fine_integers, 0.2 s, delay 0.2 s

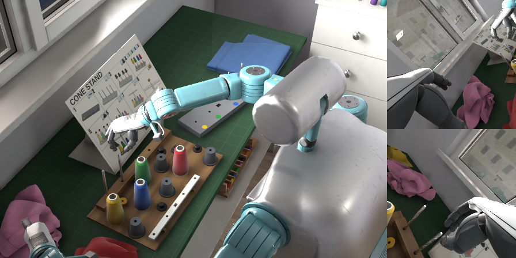R 652 47 913, 17 10 -98, 85 49 19, 19, tips 15 30 124, 24 64 125, 6 64 125. L 515 460 996, 34 -14 -93, -88 31 -36, 96, tips 15 12 123, 21 -106 124, 4 -106 125. Base. Camera -173 812 2034, 43 -59 -69, -81 -59 0
65173,4741,91320,15234,26260,2566,1858,1509,3030,12409,2425,6364,12512,637,6412,12492,51541,45985,99598,-16739,23787,-4652,9600,1515,1199,12309,2121,-10568,12423,412,-10621,12529,0,0,0

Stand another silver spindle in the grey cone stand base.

65320,5219,91319,15234,26260,2566,1895,1508,3011,12412,2427,6357,12513,640,6452,12454,51534,45971,99577,-16736,23790,-4667,9600,1514,1199,12309,2122,-10568,12424,412,-10621,12529,2,-2,0
